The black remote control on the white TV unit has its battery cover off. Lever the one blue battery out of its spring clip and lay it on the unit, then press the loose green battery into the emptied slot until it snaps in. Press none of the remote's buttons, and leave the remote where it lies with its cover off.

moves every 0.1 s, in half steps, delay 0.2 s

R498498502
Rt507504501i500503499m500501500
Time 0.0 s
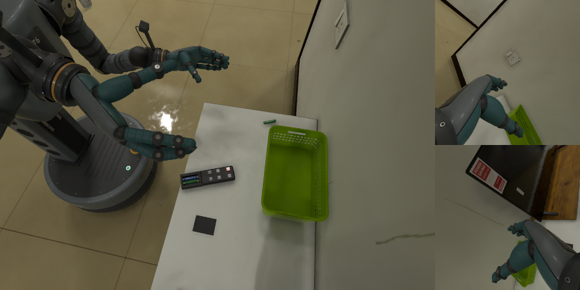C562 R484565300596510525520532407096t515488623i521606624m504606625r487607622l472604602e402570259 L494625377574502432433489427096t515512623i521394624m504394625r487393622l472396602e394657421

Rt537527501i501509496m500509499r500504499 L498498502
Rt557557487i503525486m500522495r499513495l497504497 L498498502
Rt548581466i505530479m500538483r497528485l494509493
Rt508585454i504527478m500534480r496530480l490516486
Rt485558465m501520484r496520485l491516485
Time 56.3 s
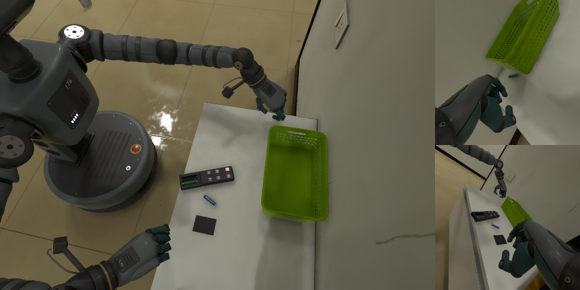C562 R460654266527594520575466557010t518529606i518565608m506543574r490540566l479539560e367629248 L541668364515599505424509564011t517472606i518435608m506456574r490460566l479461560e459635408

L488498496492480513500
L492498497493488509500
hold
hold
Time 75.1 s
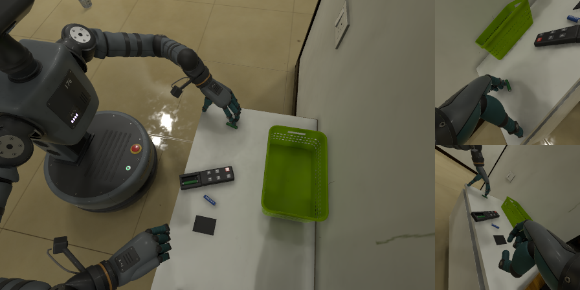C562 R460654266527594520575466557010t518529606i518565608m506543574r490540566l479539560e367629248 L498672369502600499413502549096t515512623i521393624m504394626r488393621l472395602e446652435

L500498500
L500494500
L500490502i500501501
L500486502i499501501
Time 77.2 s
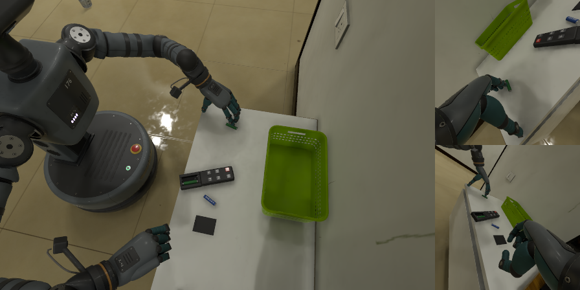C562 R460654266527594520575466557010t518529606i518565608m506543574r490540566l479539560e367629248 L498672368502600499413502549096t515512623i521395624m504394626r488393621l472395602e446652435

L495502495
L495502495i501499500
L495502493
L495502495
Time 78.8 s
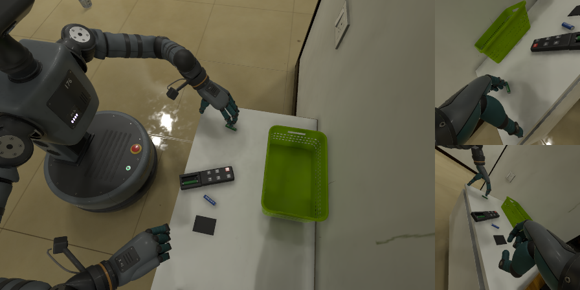C562 R460654266527594520575466557010t518529606i518565608m506543574r490540566l479539560e367629248 L496670366501600499413501549096t515512623i521394624m504394626r488393621l472395602e448651432

Li497500500m500530495r500520501l501508504
Li496500500m501554474r501551487l504537506
Li495500500m502549456r502561457l507561486
Lm502527461r502540448l506552457
Lm501508479r501512463l502524457
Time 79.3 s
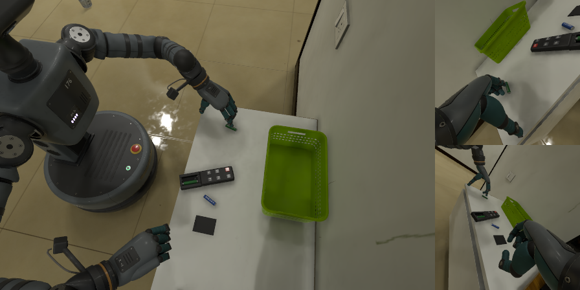C562 R460654266527594520575466557010t518529606i518565608m506543574r490540566l479539560e367629248 L496670366501600499413501549085t515512623i518394624m504429617r488420621l473410608e448651432

Lm500502493l501503476
Lm500501495r500500495
Lt500493501i500503501l501500496
L500498500500506498500t500488501i500508501
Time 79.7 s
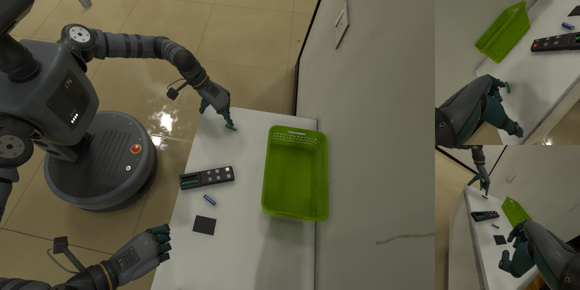C562 R460654266527594520575466557010t518529606i518565608m506543574r490540566l479539560e367629248 L496670366501600499413501549071t515512623i515395624m506456578r490460568l478462563e448651432

L502494498500512498500t500486500i500512501
L507490497501522496500t500488495i500510500
L511486496501530494500t500489489i500506498
L511484494501532492500t501489484i500507490
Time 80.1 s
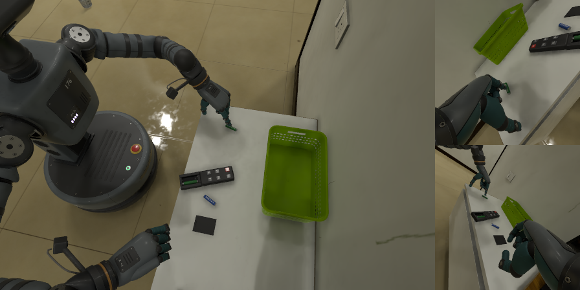C562 R460654266527594520575466557010t518529606i518565608m506543574r490540566l479539560e367629248 L496669366502600500415502553054t515500624i515405627m506457575r490460566l479461560e448651433

L511484494501534492500t501491487i501511482
L509488493501536492500t501489493i501510485
L509490493501536492500t500490498i501509492
L511494494501534492500t501490499i501510498
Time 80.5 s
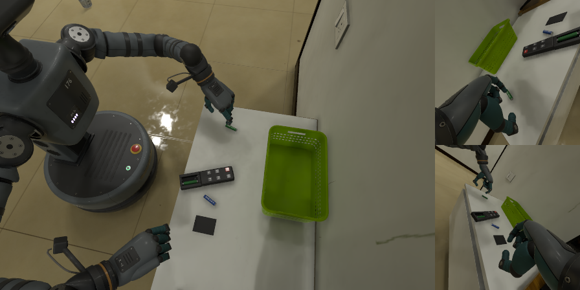C562 R460654266527594520575466557010t518529606i518565608m506543574r490540566l479539560e367629248 L500666364508600500433505574030t516484608i516421612m506457575r490460566l479461560e449648433

L511498494501534492500
L509500495503536492500t500501499i501503499m500500499r500500499l500499499
L509500495503536492500t499507500i500502500r500499500
L509500493501534492500t500501500i500503500
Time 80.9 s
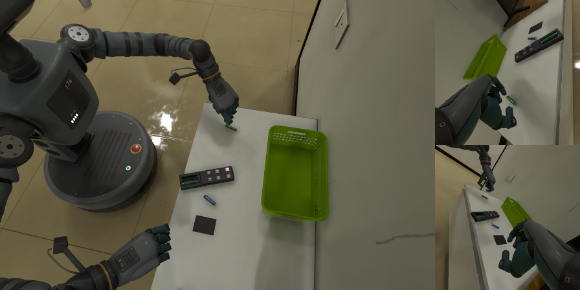C562 R460654266527594520575466557010t518529606i518565608m506543574r490540566l479539560e367629248 L502665362513599499456507589014t517473606i517431608m506457575r490460566l479461560e450647431

L509500493501534492500t500497500r500500501
L511500496501536492500m500500501
L511500496501536492500i500502499
L509500495503534492500t500494498i501508497m500500498r500500498l500500498
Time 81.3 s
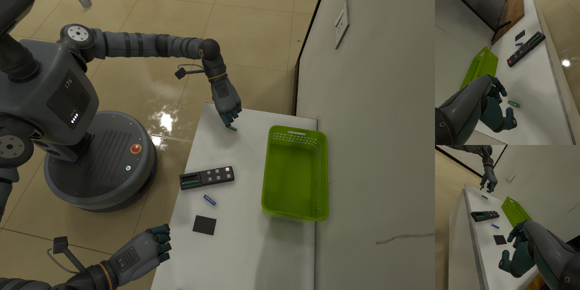C562 R460654266527594520575466557010t518529606i518565608m506543574r490540566l479539560e367629248 L505665360518598496482507598014t517474606i517434607m506457574r490460566l479461559e452646428

L509500495503534492500t500499500i500500501m500499500r501500500l500501500
L511500496501536492500t501497499i501503499m500499499r500500499l500500499
L509502495501536492500t500502501i499497501m500500502r500500501l501500501
L509502495503534492500t500501501m500500501
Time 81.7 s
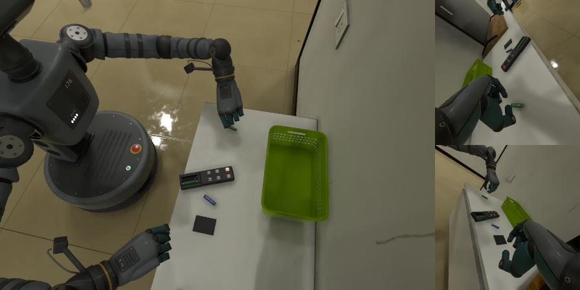C562 R460654266527594520575466557010t518529606i518565608m506543574r490540566l479539560e367629248 L507665359522597492509506599009t517471605i518437607m506457573r490460565l478461559e455643422

L511502496503534492500
L511506496501530492500
L509512495501526494500
L509516495501522494500
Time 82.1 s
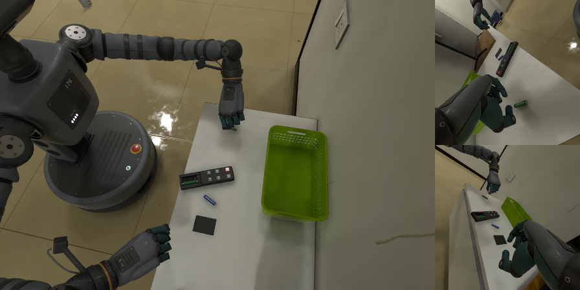C562 R460654266527594520575466557010t518529606i518565608m506543574r490540566l479539560e367629248 L510666357525596488535503594010t517471606i518435607m506457574r490460566l479461559e457639415

L509520495501518496500
L507516497503514496500
L502508498503510496500
L500502500500504498500
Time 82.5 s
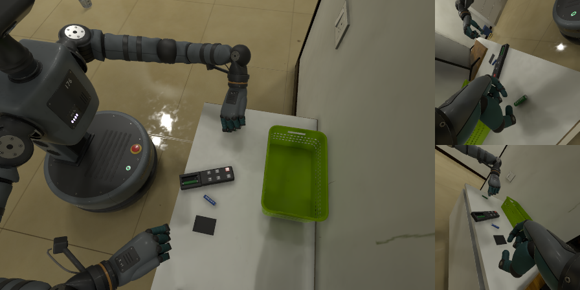C562 R460654266527594520575466557010t518529606i518565608m506543574r490540566l479539560e367629248 L512670356526595484550501587011t517471606i517435607m506456574r490460566l479461559e458637409

L500500500
hold
hold
L498502502
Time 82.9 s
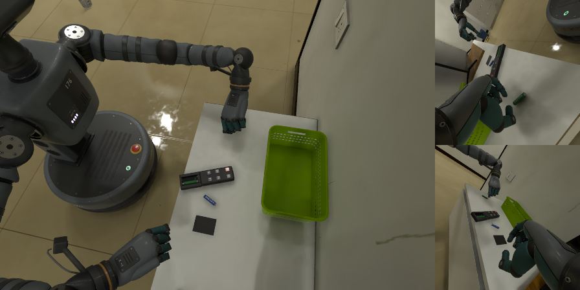C562 R460654266527594520575466557010t518529606i518565608m506543574r490540566l479539560e367629248 L513671356526595484553500585011t517471606i517435607m506456574r490460566l479461559e458636408

L498508502t500497499i500502499m500500499r500500499l500500499
L498514502t501500500i500500501m501500500r499500500l500500501
L498518500m500500501r500500501
L498520500t500501500m500500501r500500501
